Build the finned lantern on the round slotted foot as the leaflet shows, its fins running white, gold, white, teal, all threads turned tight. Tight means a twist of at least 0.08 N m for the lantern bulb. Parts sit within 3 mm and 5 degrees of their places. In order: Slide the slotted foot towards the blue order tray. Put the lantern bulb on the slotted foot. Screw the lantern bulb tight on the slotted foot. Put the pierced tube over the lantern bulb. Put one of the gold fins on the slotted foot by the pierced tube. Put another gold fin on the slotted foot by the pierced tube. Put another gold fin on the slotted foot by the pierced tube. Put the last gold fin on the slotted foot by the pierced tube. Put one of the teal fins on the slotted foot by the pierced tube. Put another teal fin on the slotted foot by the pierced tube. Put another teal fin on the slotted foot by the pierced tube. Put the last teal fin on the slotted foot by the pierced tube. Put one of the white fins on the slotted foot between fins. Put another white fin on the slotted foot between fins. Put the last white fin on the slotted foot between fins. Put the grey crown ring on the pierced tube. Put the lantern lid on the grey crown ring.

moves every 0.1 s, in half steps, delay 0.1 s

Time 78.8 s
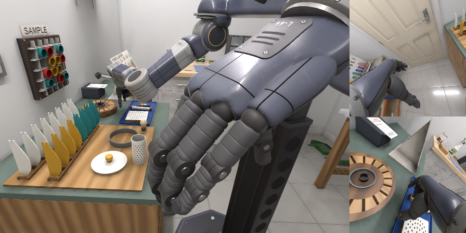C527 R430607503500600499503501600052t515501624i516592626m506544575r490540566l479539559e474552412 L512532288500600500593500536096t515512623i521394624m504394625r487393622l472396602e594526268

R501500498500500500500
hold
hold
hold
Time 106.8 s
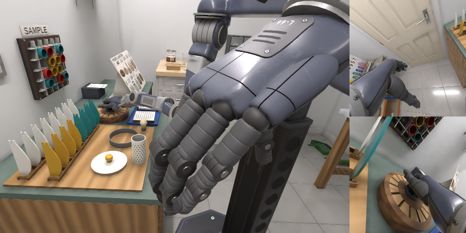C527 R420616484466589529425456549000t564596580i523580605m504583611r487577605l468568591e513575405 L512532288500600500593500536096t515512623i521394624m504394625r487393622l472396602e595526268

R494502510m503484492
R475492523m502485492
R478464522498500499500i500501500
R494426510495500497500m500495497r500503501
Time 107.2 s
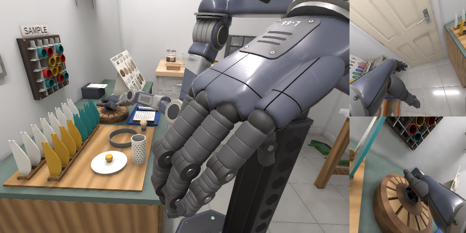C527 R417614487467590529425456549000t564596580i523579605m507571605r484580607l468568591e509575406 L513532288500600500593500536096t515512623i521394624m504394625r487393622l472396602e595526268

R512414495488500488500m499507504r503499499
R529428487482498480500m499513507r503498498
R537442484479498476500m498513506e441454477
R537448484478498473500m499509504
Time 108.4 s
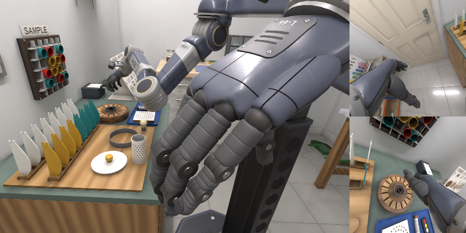C527 R430586480500600500416500555000t564596580i523580605m505584611r487579606l468568591e483555401 L513532288500600500593500536096t515512623i521394624m504394625r487393622l472396602e595526268

hold
hold
R501502503
hold
R501500503
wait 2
Rt501499500i500500501
Rt509487508i499504508m500494498r500498500
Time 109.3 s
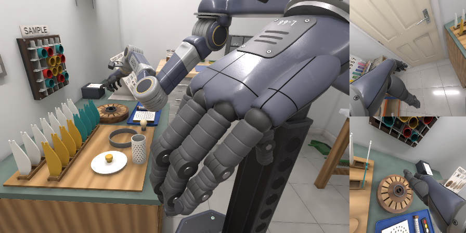C527 R430586480500600500416500555000t564595580i523580605m505584611r487579606l468568591e483555401 L513532288500600500593500536096t515512623i521394624m504394625r487393622l472396602e594526268

Rt511458527i497513517m500481492r500489496l501494498
Rt490428541i494521517m500468480r502472484l504483493
Rt450411535i494518510m501468469r503466469l508474481
Rt446432519i496507503m501480473r501475471l508478475
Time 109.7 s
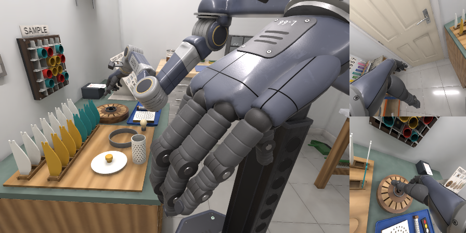C527 R430586480500600500416500555035t558527622i517603624m505552591r488552590l471551584e483555401 L513532288500600500593500536096t515512623i521394624m504394625r487393622l472396602e595526268

Rt459461502r501489480l507488477
Rt487484497i499501500m501498494r501498492l505497487
Rt492494498m500499498r501499494
Rl501500498
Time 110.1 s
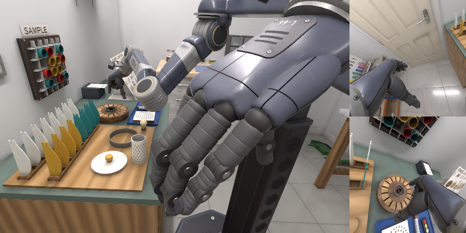C527 R430586480500600500416500555070t519488623i515603624m506544575r490541569l479539561e483555401 L513532288500600500593500536096t515512623i521394624m504394625r487393622l472396602e595526268

R508502498500496500500t496506501i500494501m500499499
R526506483500486500500t499511501i500488501
R547510467499476502500t500513501i500489500
R562516453499468502500t500512500i500494499e551530481
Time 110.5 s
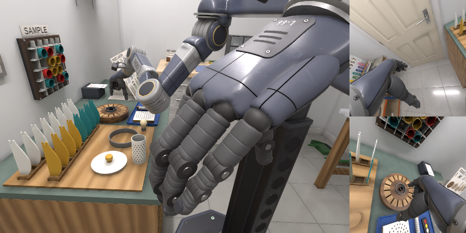C527 R435587476500600500411499546054t515498625i515591626m506543574r490540567l479539560e488559399 L512532288500600500593500536096t515512623i521394624m504394625r487393622l472396602e595526268

R569518445500464500500t500512500i500492499
R572518445498464499500t500511500i500490500
R571520446498462499500t500506500i500493500r500500499l500500499
R571520446498462499500t500499500i500499500l501500500e566520486
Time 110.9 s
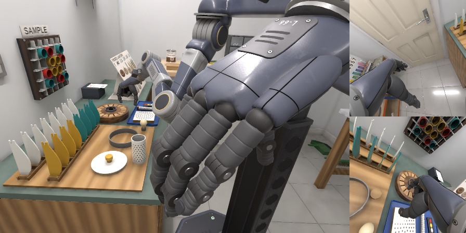C527 R450591464499600501402499520036t515511625i515582625m506543574r490540566l479539560e503566395 L513532288500600500593500536096t515512623i521394624m504394625r487393622l472396602e594526268

R570520448498462499500t500502500i500497500e559510479
R566524451498464499500t500514499i501485499m500500498r500500498l500500499e554502476
R558526455499470497500t500503500i500498500m500500501r500500501l499500500
R541528469499478497500m500500501r500500501l500500501
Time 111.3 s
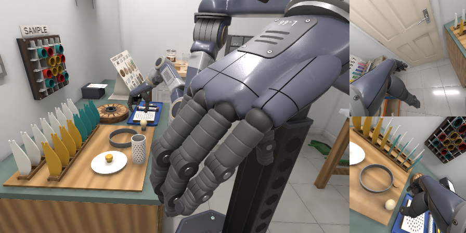C527 R464596453499600501400499494024t515519624i516573625m506543573r490540565l478539559e515567390 L513532288500600500593500536096t515512623i521394624m504394625r487393622l472396602e594526268

R526526483498486499500m500500501l500500501
R513516494
hold
R502502501
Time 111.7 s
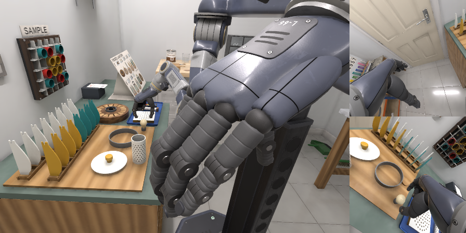C527 R468600450499600501401499487033t515513625i515580625m506543574r490540566l478539560e518565388 L513532288500600500593500536096t515512623i521394624m504394625r487393622l472396602e594526268

hold
hold
R499512502t500503500i500498500
R499524502498500499500t500506500i500495500
R501528503
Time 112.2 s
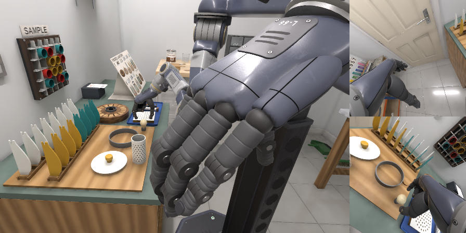C527 R468603450500600500401500487030t515516625i515578625m506543574r490540566l478539560e518565387 L513532288500600500593500536096t515512623i521394624m504394625r487393622l472396602e594526268

R501528503t500505500i500495500
R501522503t500504500i500495500
R501514503t500504500i500495500
Rt500504500i500495500
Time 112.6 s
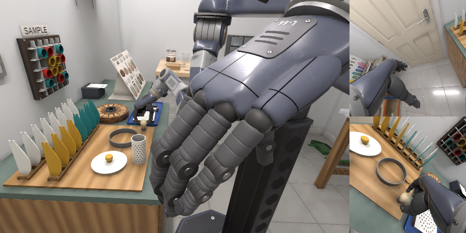C527 R467607450500600500401500487021t515521625i515572625m506543574r490540566l478539560e518565387 L513532288500600500593500536096t515512623i521394624m504394625r487393622l472396602e594526268

Rt500505500i500495500
Rt500505500i500495500
Rt500501500i500499500
Rt500504499i500495499m500500499r500500499l501500499
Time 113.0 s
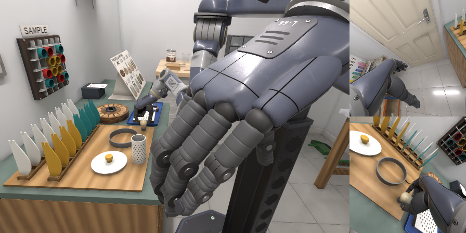C527 R467608450500600500401500487017t516524625i515569626m506543574r490540566l478539560e518565387 L513532288500600500593500536096t515512623i521394624m504394625r487393622l472396602e594526268

R502496501t500509498i501491498m500500497r500500497l501500497
R502474501t500512497i501488497
R497454505500498500500m500500497r500500497l501500497
R480454518500492500500t501513497i502487497m500500497r500500497l501500497
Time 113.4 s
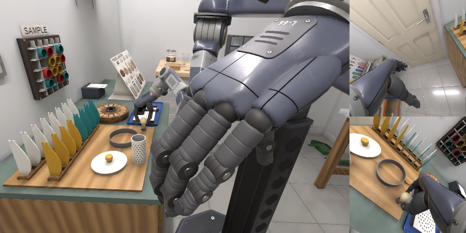C527 R467604450500600500401500487015t515525624i515568626m506543572r490540564l479539557e518565387 L513532288500600500593500536096t515512623i521394624m504394625r487393622l472396602e594526268

R464464530499484502500t501512497i502487497m500500497r500500497
R454478538499480502500m500500497r500500497l500500498
R452488542500478500500m500500497r500500497l500500498e471540594
R452492539498478499500e451518576
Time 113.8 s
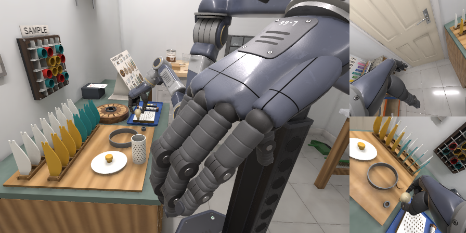C527 R459597456500600500403500475015t515526624i516568626m506543568r491540560l479539554e515574402 L513532288500600500593500536096t515512623i521394624m504394625r487393622l472396602e594526268

R446492540499476502500m500500497r500501498l500501498e421492556
R441492546501474503500e406476547
R435490552501472503500e403468555
R428488560501470503500m500501498r499501499l500501499e409460565
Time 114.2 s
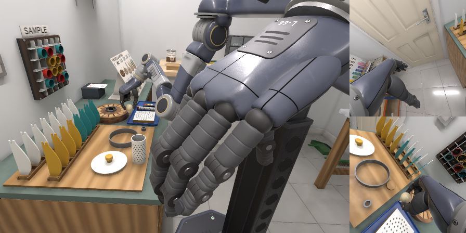C527 R446595465501600500410500457015t515526624i516568626m506544565r491541558l479540552e499574416 L513532288500600500593500536096t515512623i521394624m504394625r487393622l472396602e594526268

R423488564501468503500e415452573
R421490563502468501500
R425492561502468501500r500501499l500501499
R431496555501472503500
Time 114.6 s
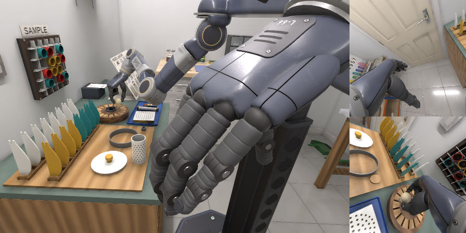C527 R427593481501600500426501433015t515526624i515568626m506545563r490542557l478541551e477561437 L513532288500600500593500536096t515512623i521394624m504394625r487393622l472396602e595526268

R444504544501478503500
R462510529501484503500
R479512516501490503500
R493506505
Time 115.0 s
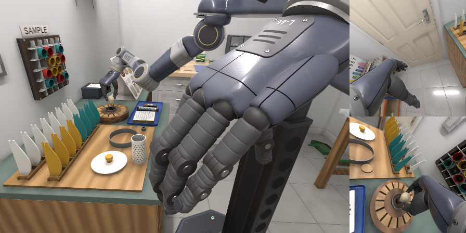C527 R418595488500600500435500424015t515526624i515568626m506545563r490542556l478542551e473554448 L512532288500600500593500536096t515512623i521394624m504394625r487393622l472396602e595526268

hold
hold
hold
R500500500
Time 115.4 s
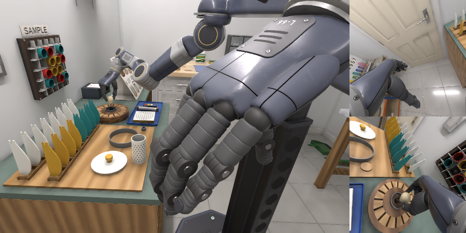C527 R418595488500600500436500423015t515526624i515568626m506545563r490542556l478542551e473554449 L513532288500600500593500536096t515512623i521394624m504394625r487393622l472396602e595526268

hold
hold
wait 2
R503496499
hold
